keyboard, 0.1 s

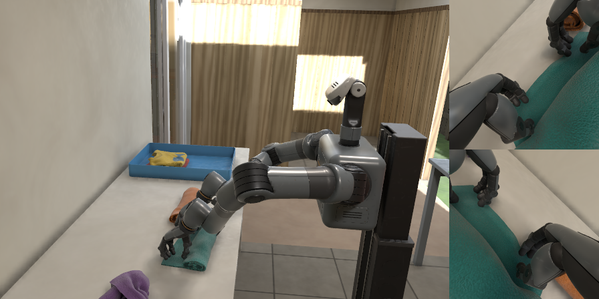R -112 785 1390, 7 100 -2, -99 7 -8, 18, tips 19 39 119, 26 69 124, 6 77 123, -15 78 121. L -141 785 1221, 8 100 -1, 89 -8 -44, 35, tips 18 -29 121, 26 -77 124, 6 -83 124, -16 -81 121. Base. Camera 1605, 1 30 95, 100 -3 0

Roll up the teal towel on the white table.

R> z20 thumb -2 -24 3 index 1 15 1 middle 0 7 0 ring -1 8 0 L> x9 thumb 0 2 1 middle 0 2 0 ring 1 3 0
